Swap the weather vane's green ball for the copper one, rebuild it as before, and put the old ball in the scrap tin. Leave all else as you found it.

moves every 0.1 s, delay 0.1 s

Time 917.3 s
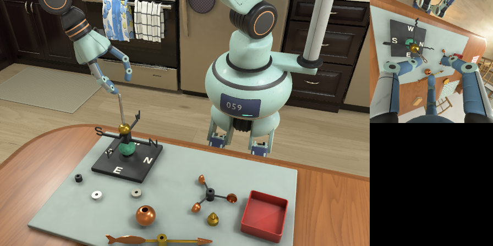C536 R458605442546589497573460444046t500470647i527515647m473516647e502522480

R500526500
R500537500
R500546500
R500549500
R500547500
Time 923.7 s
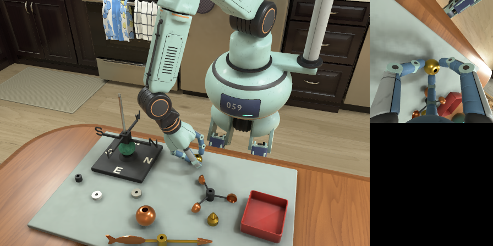C536 R511667436544589512587460472038t500474645i524514646m476514647e511534456

R500486500m496502500
R500491500
hold
hold
hold
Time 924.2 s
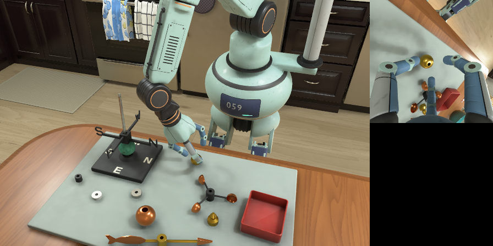C536 R511662437544589512587460472056t500465646i531518647m469518647e513530458

Rt500497501i502501501m498501501
Rt500486504i511507503m488506503
Rt500472504i525515503m474514503
Rt500461500i534520500m466519500
Rt500471497i529517497m471517497
Rt500481496m483510496
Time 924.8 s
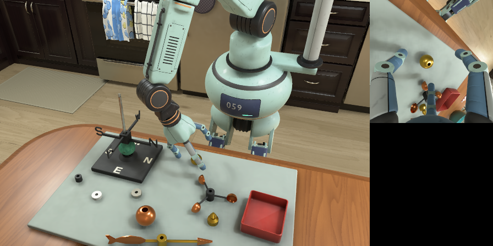C536 R511662437544589512587460472123t500430650i560535650m440534650e513530458

hold
Ri502501499
hold
R500499500t500506500i495497500m505497500
R500494500t500513500i490494500m511494500
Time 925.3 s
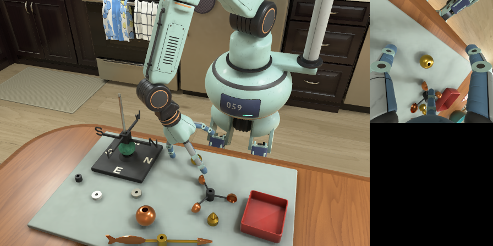C536 R511662437544589512587460472142t500418647i571541647m429541647e513530458

R500488500i491494500m510494500
R498478501499500500500t500509499i491495499m509495499
R495469501t500506500i491495500m510495500
R491462501498501499500t500505500i491495500m510494500
R487460501497501499500t500505500i490494500m511494500
